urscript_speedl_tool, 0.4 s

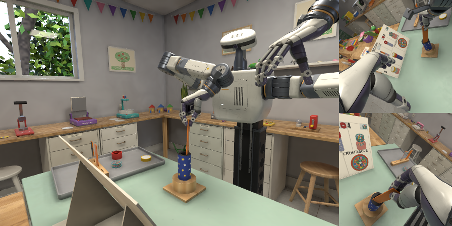R 69 129 655, -15 97 -21, -96 -9 28, 0, tips 15 40 123, 24 52 125, 6 51 125, -10 43 56, -22 42 51. L 288 -14 449, 0 100 0, 100 0 -9, 96, tips 15 12 123, 21 -106 124, 4 -106 125, -13 -107 122, -28 -104 102. Base. Camera 389, 0 14 99, 100 2 0

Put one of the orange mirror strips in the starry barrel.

speedl(in_tool([0.006, 0.007, 0.005, 0.05, -0.12, -0.20]), a=5) # right
rq_move(255) # right
set_thumb([0.000, 0.000, 0.000]) # right
set_index([0.000, 0.000, 0.000]) # right
set_middle([0.000, 0.000, 0.000]) # right
set_ring([0.000, 0.000, 0.000]) # right
set_little([0.000, 0.000, 0.000]) # right
speedl(in_tool([0.000, 0.000, 0.000, 0.00, 0.00, 0.00]), a=5) # left
rq_move(0) # left
set_thumb([0.000, 0.000, 0.000]) # left
set_index([0.000, 0.000, 0.000]) # left
set_middle([0.000, 0.000, 0.000]) # left
set_ring([0.000, 0.000, 0.000]) # left
set_little([0.000, 0.000, 0.000]) # left
set_base([0.000, 0.000, 0.000])
